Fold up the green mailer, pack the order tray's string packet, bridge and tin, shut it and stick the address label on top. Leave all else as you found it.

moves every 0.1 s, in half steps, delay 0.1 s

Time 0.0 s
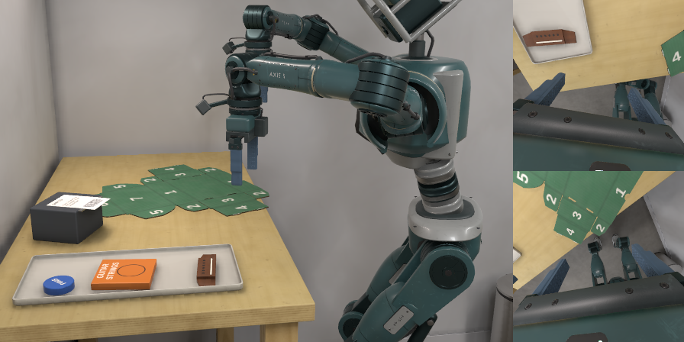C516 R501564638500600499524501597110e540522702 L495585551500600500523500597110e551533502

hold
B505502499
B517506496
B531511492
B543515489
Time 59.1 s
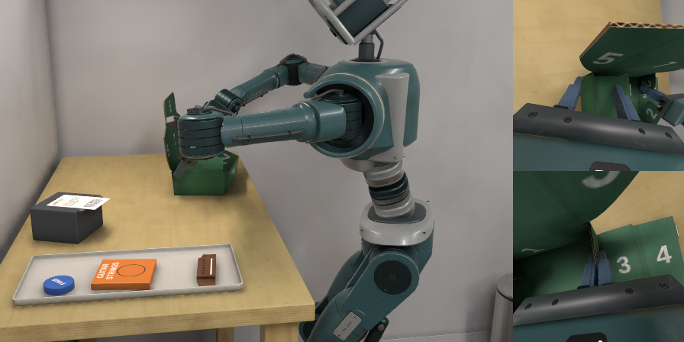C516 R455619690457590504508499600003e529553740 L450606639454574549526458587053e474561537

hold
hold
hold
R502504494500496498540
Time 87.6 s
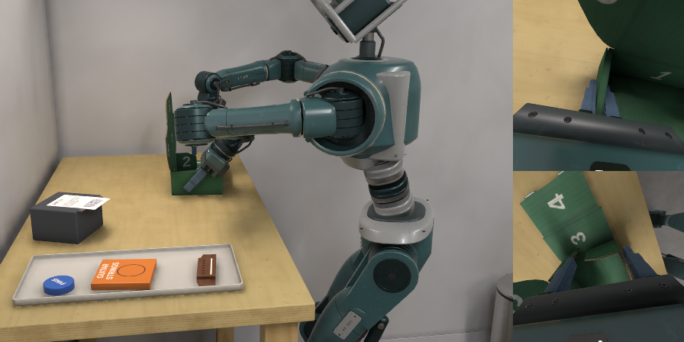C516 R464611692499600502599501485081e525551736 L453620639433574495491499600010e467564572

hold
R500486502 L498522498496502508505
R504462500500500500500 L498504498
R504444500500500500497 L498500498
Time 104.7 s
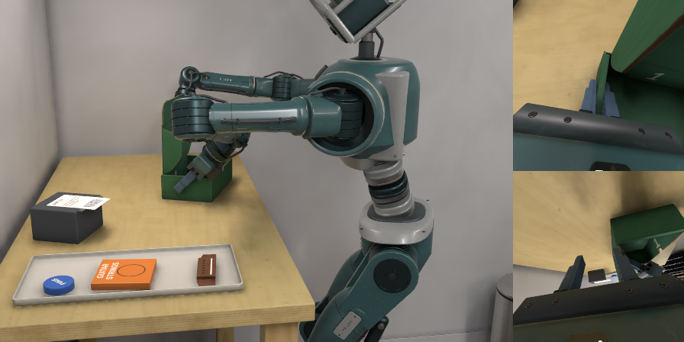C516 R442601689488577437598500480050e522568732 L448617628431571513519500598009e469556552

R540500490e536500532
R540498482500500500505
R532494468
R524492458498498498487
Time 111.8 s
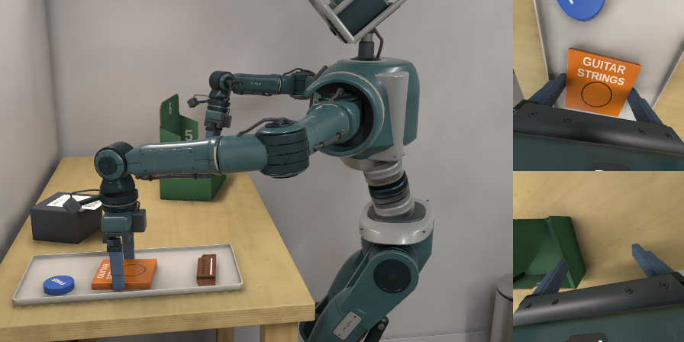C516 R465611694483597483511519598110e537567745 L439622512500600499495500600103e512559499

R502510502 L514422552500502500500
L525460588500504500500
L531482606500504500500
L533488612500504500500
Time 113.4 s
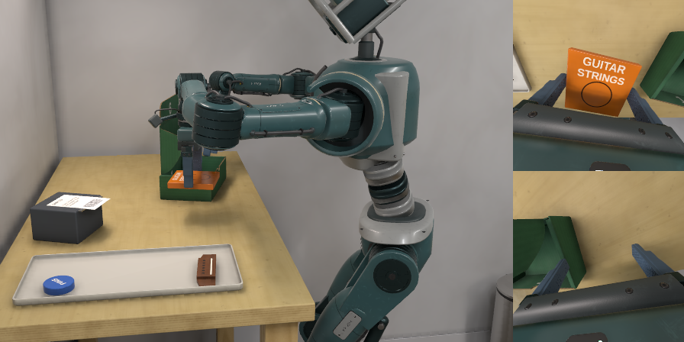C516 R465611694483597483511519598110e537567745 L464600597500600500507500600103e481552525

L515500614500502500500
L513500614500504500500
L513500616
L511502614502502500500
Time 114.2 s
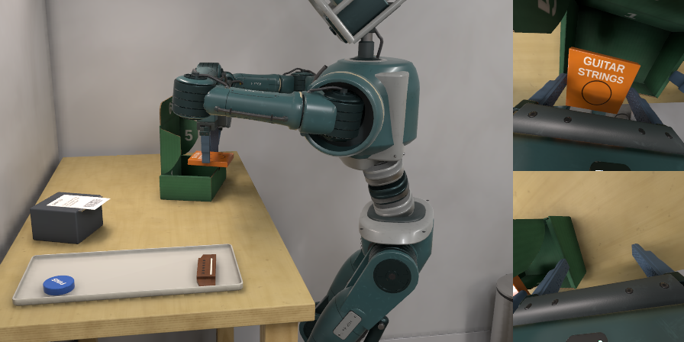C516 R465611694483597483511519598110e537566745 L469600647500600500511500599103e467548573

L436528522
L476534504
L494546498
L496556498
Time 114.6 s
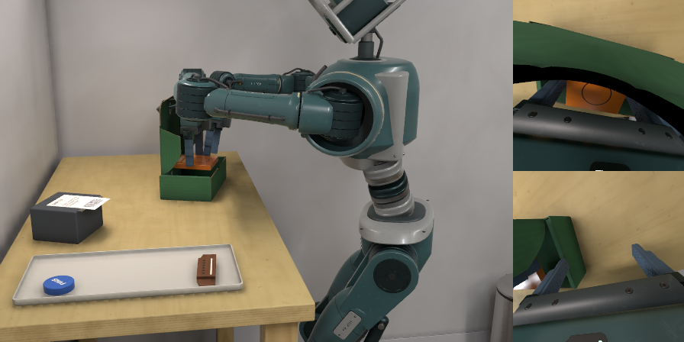C516 R465611694484597483511519598110e537566745 L458606654500600499512501599103e468552580

L498562498
L498560498
L500548500
L500532500
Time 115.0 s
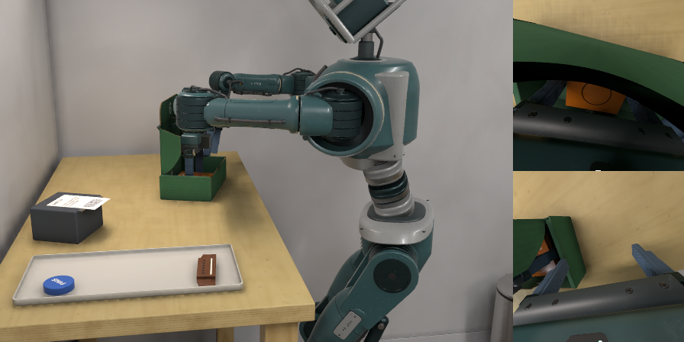C516 R465611694483597483511519598110e537566745 L457618654500600500512500599103e467558580

L500516500
L500514500500500500507
hold
hold
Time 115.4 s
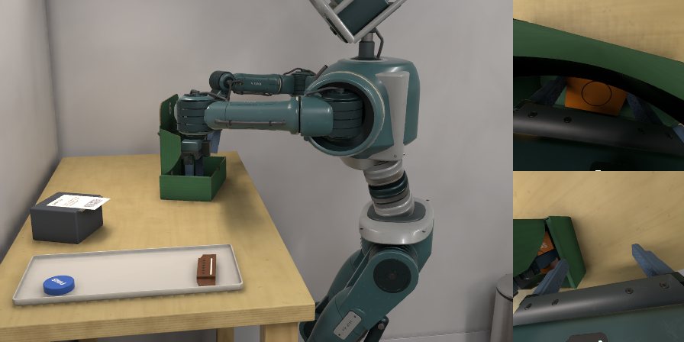C516 R465611694483597483511519598110e537566745 L457621654499600500511500599104e467560580

L498502500
hold
hold
hold
L498472500
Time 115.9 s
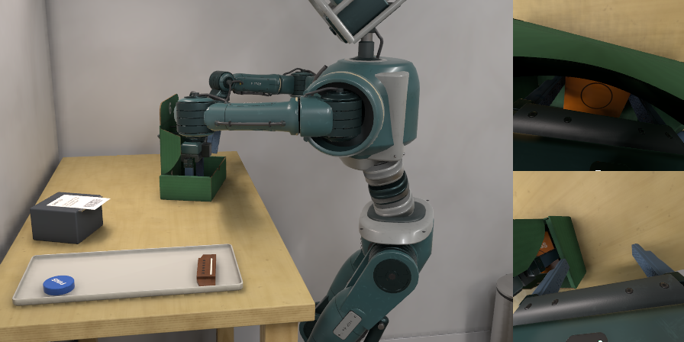C516 R465611694483597483511519598110e537566745 L457623654499600500511500599110e468561580

L498444500
L500436500
L500436500
L498436500
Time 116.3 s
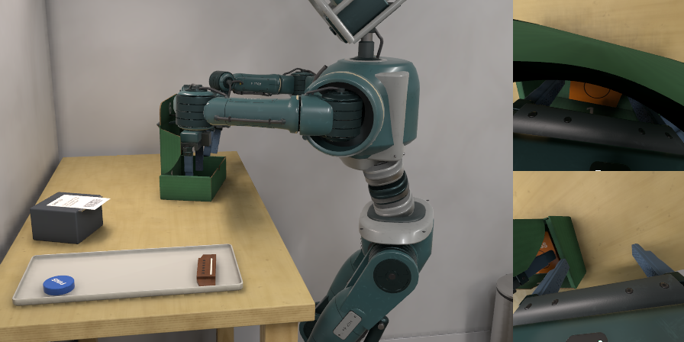C516 R465611694483597483511519598110e537566745 L457613654499600500511500599110e467556580

L506440498500500498460
L548454486500500498460
L586468469500496500460
L574482435502478498460e499484432
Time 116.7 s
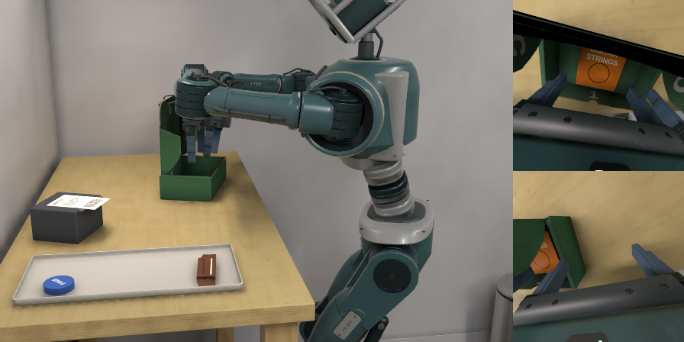C516 R465611694484597483511519598110e537566745 L462600652500600500512500599100e468550578

L541492404504460496460e503488398
L511500386504446494500
L495504378504440494500
L493508376504442494500
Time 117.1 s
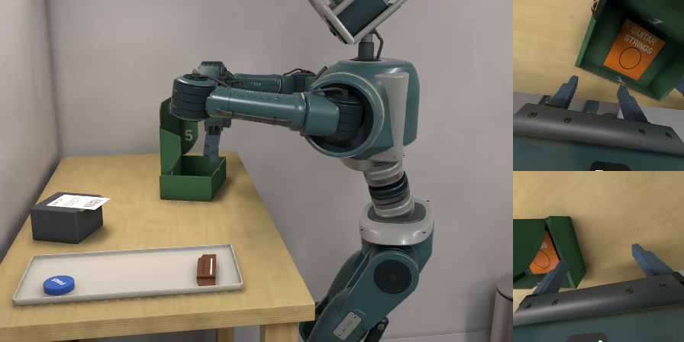C516 R465611694483597483511519598110e537567745 L472598634501600503485497599064e468547558

L497510376504448494500
L501512376504452494500
L505514376502456494500
L507514376502458496500
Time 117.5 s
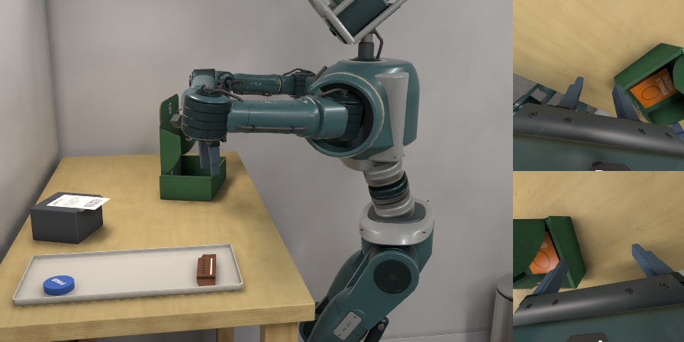C516 R465611694483597483511519598110e537567745 L472600607503600508447495585051e479551528

L507514376502458496500
L507512376502458496500
L507512376502458496500
L507514376502460494500
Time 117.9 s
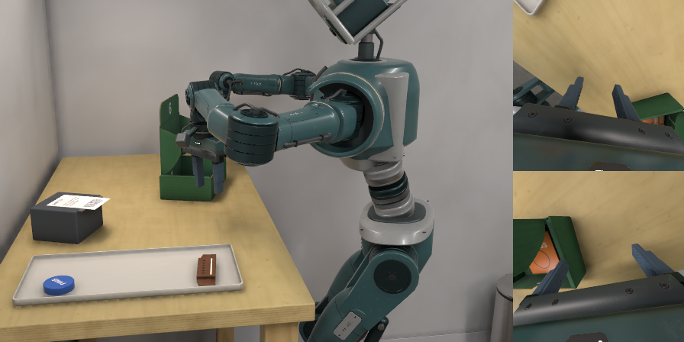C516 R465611694483597483511519598110e537567745 L474602579503599512423495564051e502556505

L505514376502460494500
L505512378502458496500
Re498500498 L507512378502458496500e606514479
L507512378502460496500e596518489
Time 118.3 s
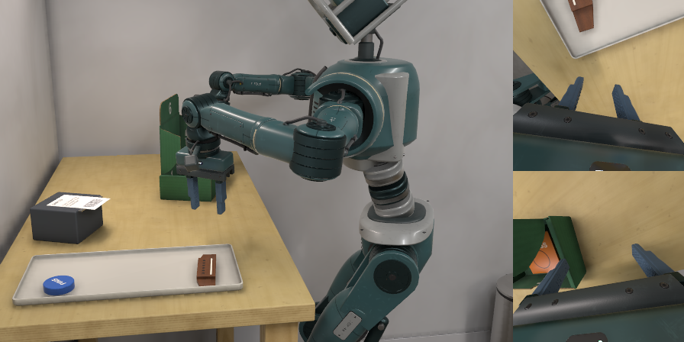C516 R465611694483597483511519598110e537567745 L475605552502599516407496536051e529558493

L505514378502460496500
L505514378502458496500
L505512386502462496500
L503506430500476498500
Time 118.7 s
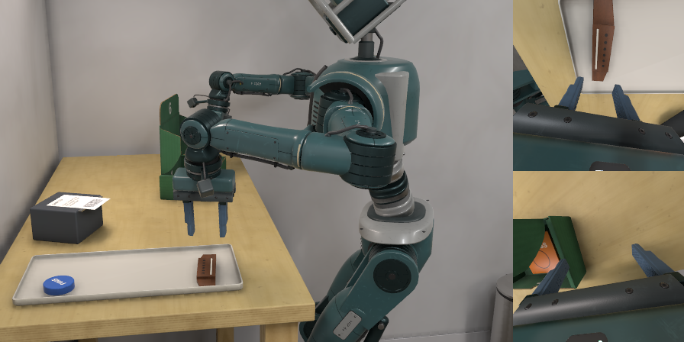C516 R465611694483597483511519598110e537567745 L477608525500598519400499505051e548561492

L500502476
hold
hold
hold
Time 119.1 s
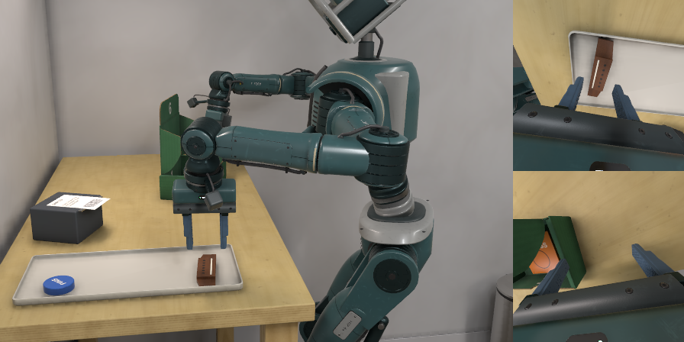C516 R465611694483597483511519598110e537567745 L477609515498598519400499494051e552560492

L498500502
L496500502
hold
hold
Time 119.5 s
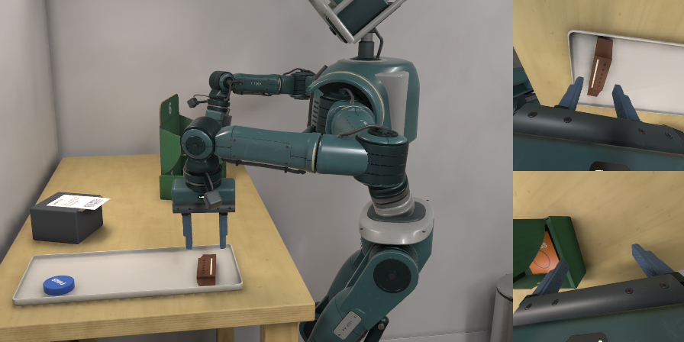C516 R465611694483597483511519598110e537567745 L477609515498598519400499495051e551560492

hold
L498532512500498498497e496506500
L498560520500498498497e492506500
L498556514
L500536504
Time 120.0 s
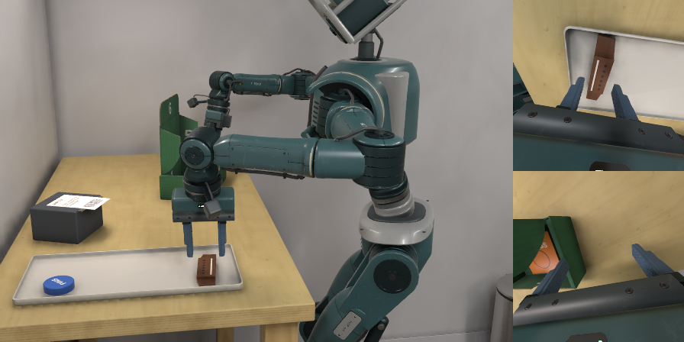C516 R465611694483597483511519598110e537567745 L477615518499598519400500494048e550561492

L500524500
L500516500
L500508500
hold
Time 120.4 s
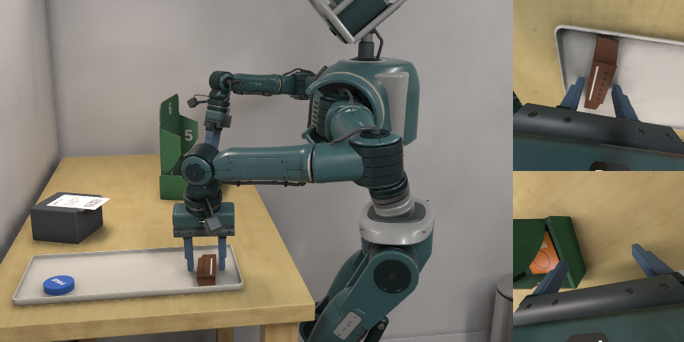C516 R465611694483597483511519598110e537567745 L477622518499598519400500494048e550561492

hold
L498500500500500500482
hold
hold
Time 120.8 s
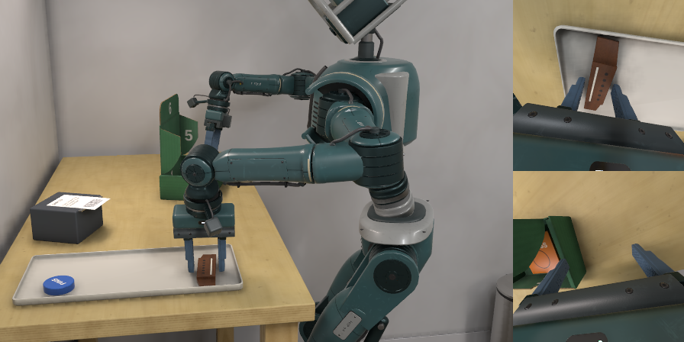C516 R465611694483597483511519598110e537567745 L477622518499598519400500494042e550561492

hold
hold
L500500500500500500494
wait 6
L500500498
hold
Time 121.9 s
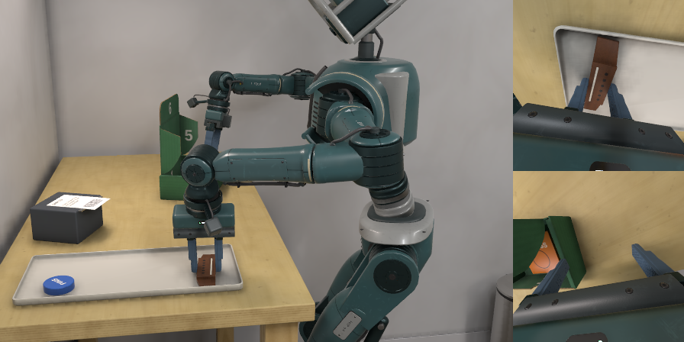C516 R465611694483597483511519598110e537567745 L477622518499598519400500494034e550561492

hold
hold
L498452506
L498410518e496502500
L500426556e486504498
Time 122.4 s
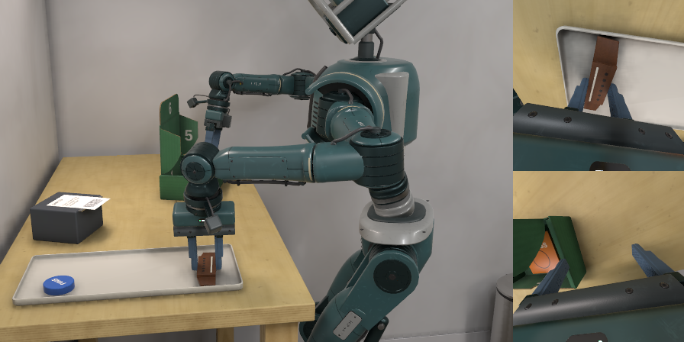C516 R465611694484597483511519598110e537567745 L477618518499598519400500494034e550560492

L499460594500504500500e468500498
L501480612500506498500e452494498
L501488614500506500500e440492502
L501492616500506500500e428494505
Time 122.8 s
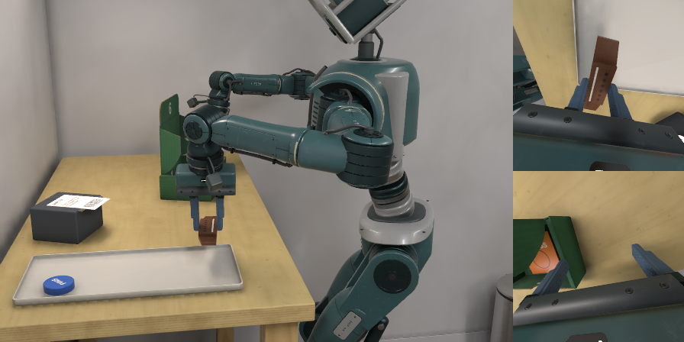C516 R465611694483597483511519598110e537567745 L477606536499598519400500496034e543560492

L499490616502506500500e418492509
L501490614502506500500
L501490616502504500500
L501488616502504500500
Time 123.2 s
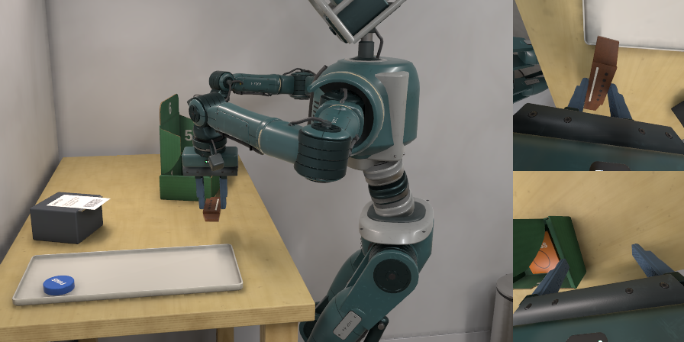C516 R465611694483597483511519598110e537567745 L477604561500598519400500501034e525558494

L501488616502506500500
L501490614500506500500
L499490614500504500500e391482577
L499490614502504500500e401478589
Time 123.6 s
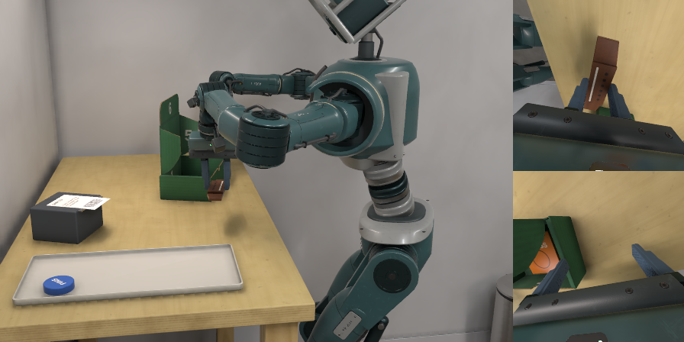C516 R465611694483597483511519598110e537567745 L478601587501598518400501505034e500555506

L499490614502506502500e411478597
L495494616e421480601
L489496616502504500500
L487500614
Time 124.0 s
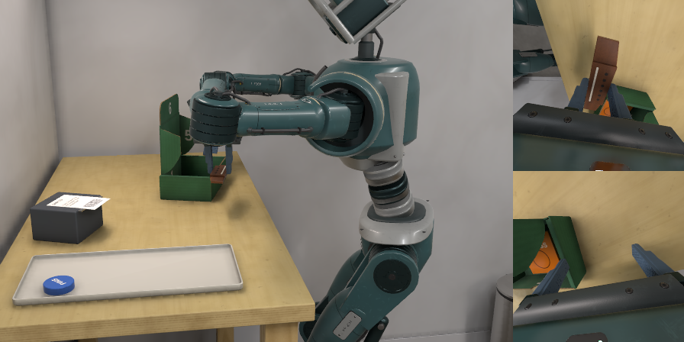C516 R465611694483597483511519598110e537567745 L478599612502598519400500508034e480550527

L485500616502502500500
L483502616502504502500
L477504610
L453516590500502500500
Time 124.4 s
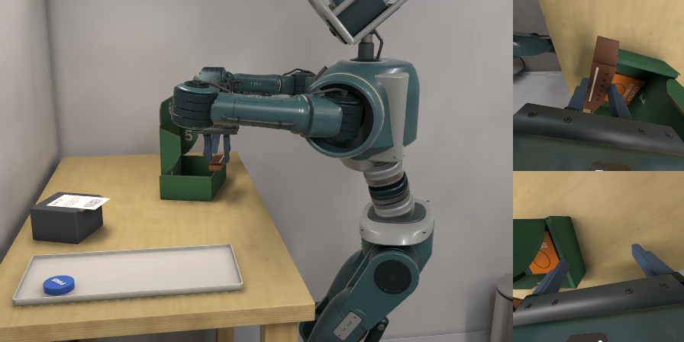C516 R465611694483597483511519598110e537567745 L475599638502598519401500510034e469549553

L432532565
L444566538
L470594514e496542514
L486578502e498534500
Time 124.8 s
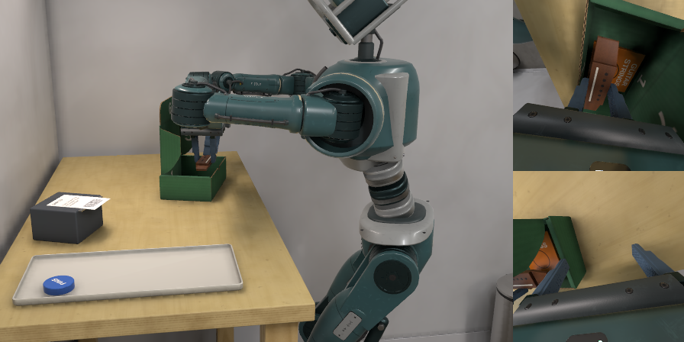C516 R465611694484597483511519598110e537567745 L464607653503598518401501511034e467554568

L494548496e500520496
L498522496
L498504498500500500515
hold
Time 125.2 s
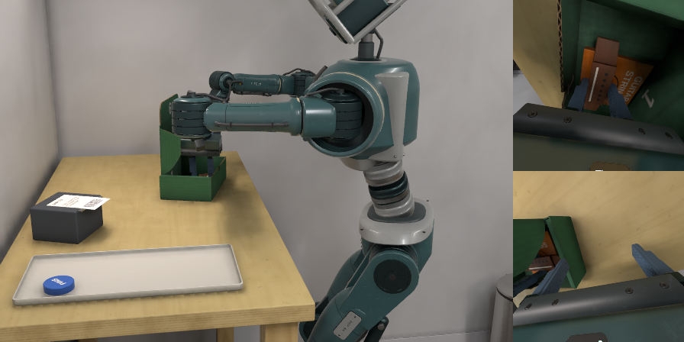C516 R465611694483597483511519598110e537567745 L463618653502598519401500511035e467558569

hold
L498502500
hold
hold
L498466500
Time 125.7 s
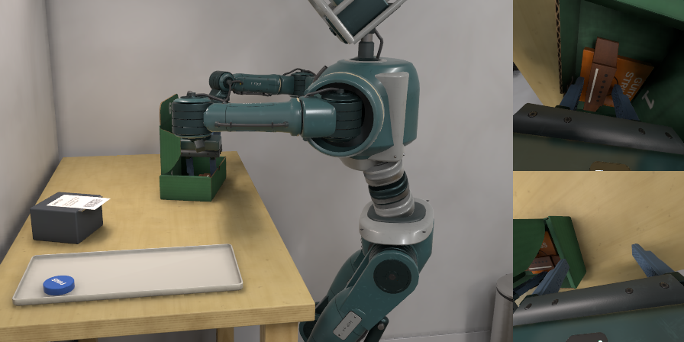C516 R465611694483597483511519598110e537567745 L462619653502598519401500511050e467559569

L498432500
L498420500
L506426496500500500520
L540442476500502500500
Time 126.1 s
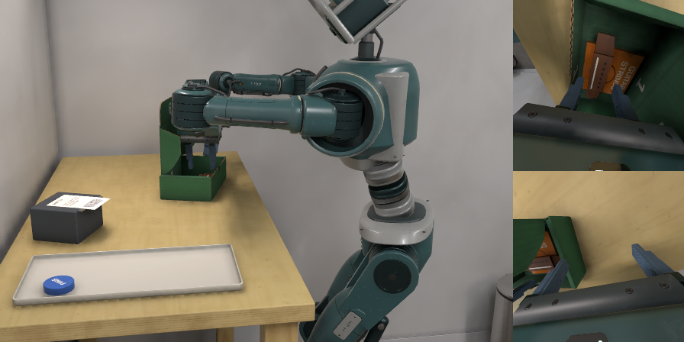C516 R465611694483597483511519598110e537567745 L462607653502598519401500511050e467553568

L570462451498506502500
L551482416494522506500
L511498390490538508500
L489504378486544508500
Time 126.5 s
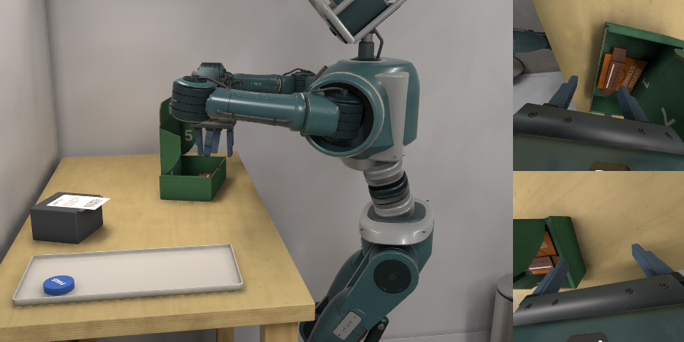C516 R465611695483597483511519598110e537567745 L473598642501599517402498519070e468548559

L481504376486546510500e531498402
L469506380486550512500e537498406
L457510384484552512500
L449512386486544510500
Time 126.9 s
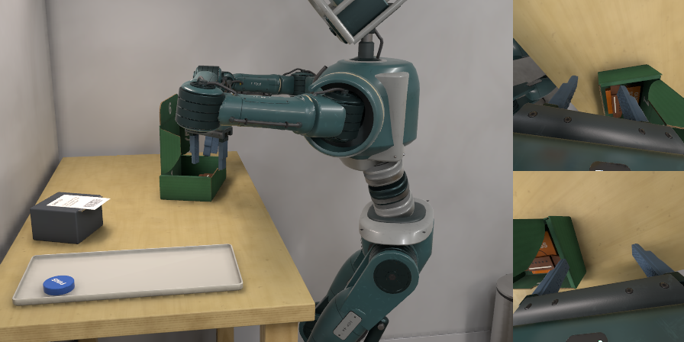C516 R465611694483597483511519598110e537567745 L469598616496600508415493552070e475548537

L445510390490532508500
L443510392492522506500
L443512392492518504500
L445512392494518504500
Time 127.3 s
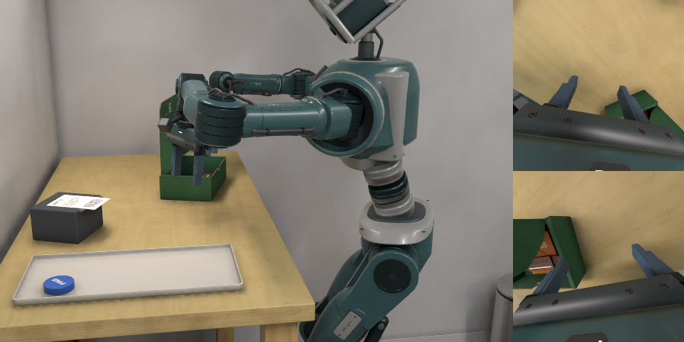C516 R465611694483597483511519598110e537567745 L457601591491600502432492573070e485552519

L445510394494518504500
L445510394494518504500
L443510394494518504500
L443510394494518504500
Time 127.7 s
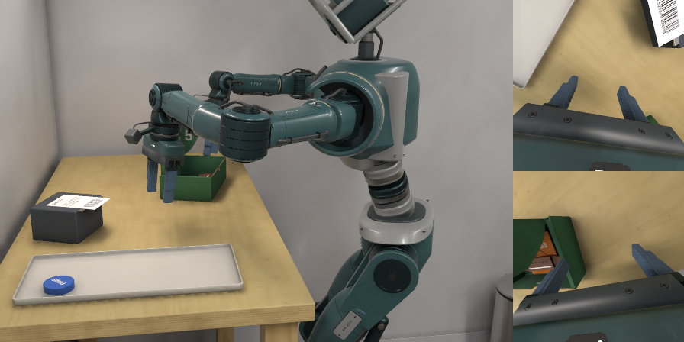C516 R465611694483597483511519598110e537567745 L445603567488599499443494582070e497555508

L445510394494518504500
L445510394494518506500
L445510394494520506500e518498490
L445512396494520504500e508498496
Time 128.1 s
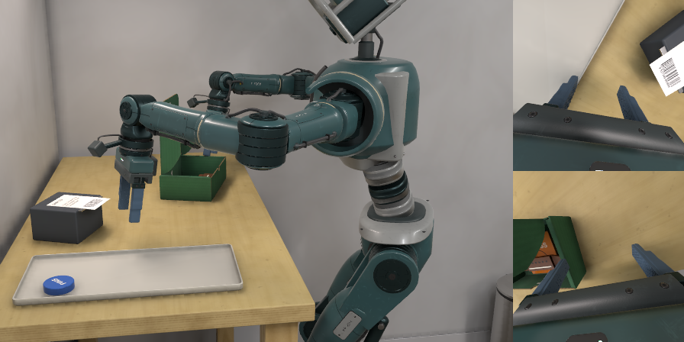C516 R465611694483597483511519598110e537567745 L433605543484599497454495589070e504557503

L443510396494518504500e500500502
L443510396494518504500e494500506
L443510396494518506500
L443510396496518506500
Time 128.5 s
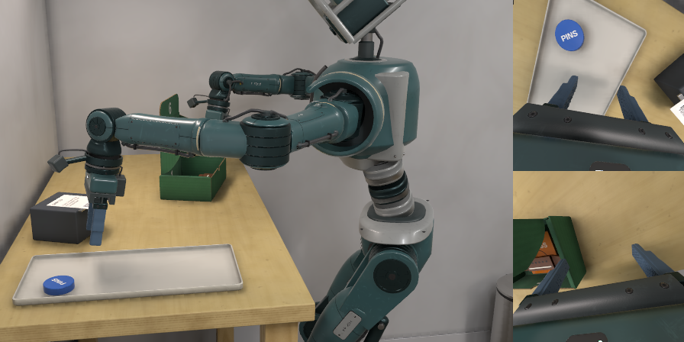C516 R465611694483597483511519598110e537567745 L421607519480598496467497594070e504556503

L447510404496518504500
L466506444496512504500
L486502484
hold
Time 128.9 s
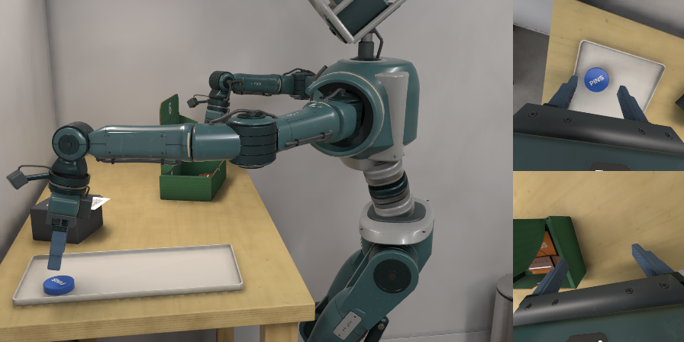C516 R465611694484597483511519598110e537567745 L411609500477597496479499598070e499557507

hold
hold
hold
L498500502
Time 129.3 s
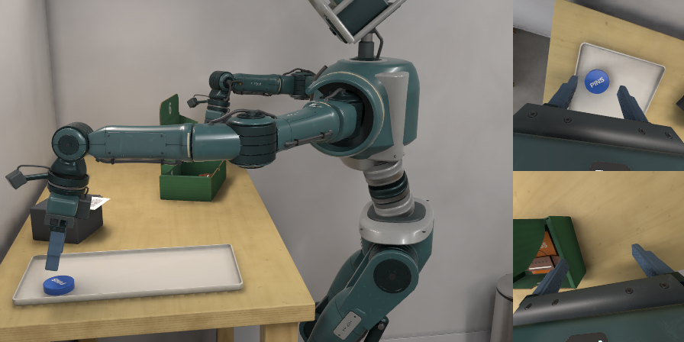C516 R465611694483597483511519598110e537567745 L411609500476597495479500598070e498557507

hold
L498500502
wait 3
L502532502500500498496
L506560502
L504556500
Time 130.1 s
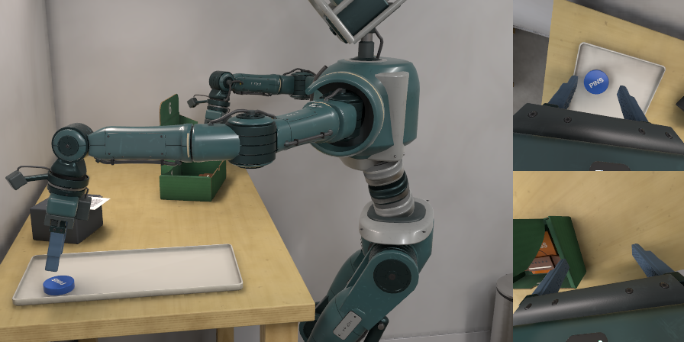C516 R465611695483597483511519598110e537567745 L411611500476597495479500598068e498557507

L502538500
L500524500
L500516500
L498508500
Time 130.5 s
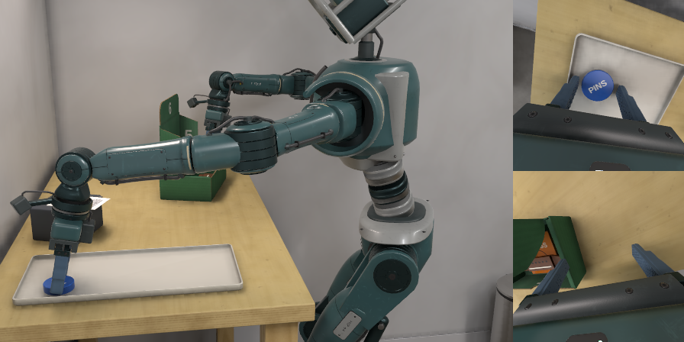C516 R465611694483597483511519598110e537567745 L411621500477597495479500598066e498560507

L500504502
hold
L500500500500500500483
L498500498
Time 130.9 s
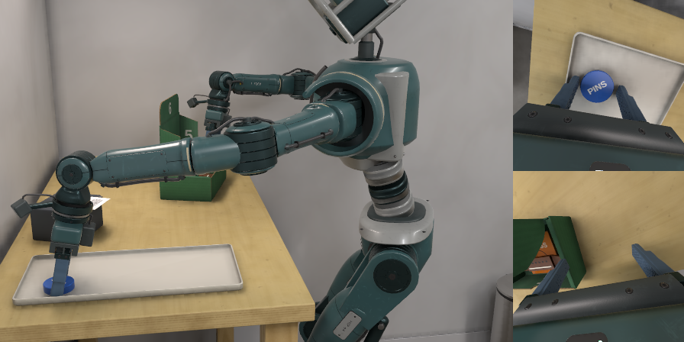C516 R465611694483597483511519598110e537567745 L411622500477597495479500598066e498560507

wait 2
L500502500
hold
L500502500500500500495
hold
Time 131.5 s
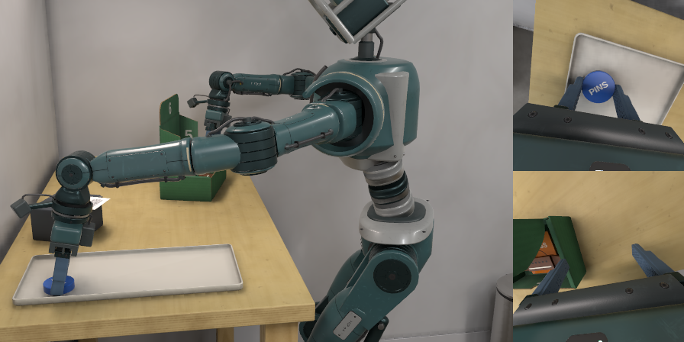C516 R465611694483597483511519598110e537567745 L411622500476597495479500598052e498560507

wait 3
L502452504
L506410516
L524424550500504500500
L541462582498506500500
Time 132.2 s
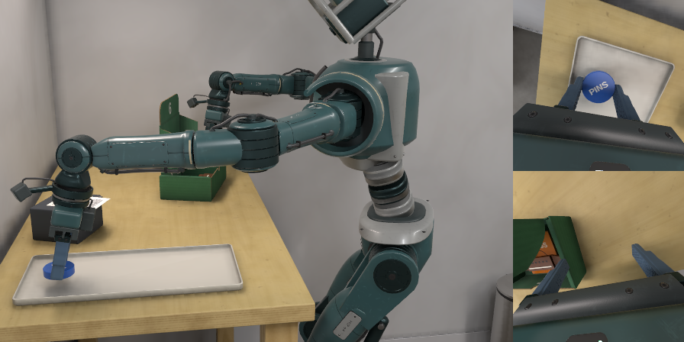C516 R465611694483597483511519598110e537567745 L412612501476597495479500598052e500558506

L549484598500506500500
L551490602502508498500
L553492604502508498500
L553492604500508500500
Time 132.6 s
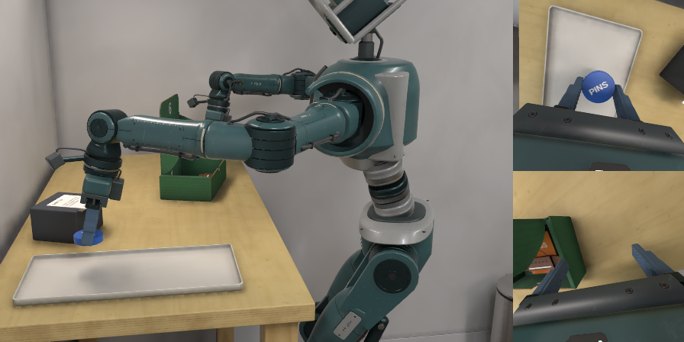C516 R465611694483597483511519598110e537567745 L422606521476597496484500599052e507557502

L553494604500508500500
Re496502498 L551494604502508498500e492490504
L551492604502508498500
L551492604502508500500
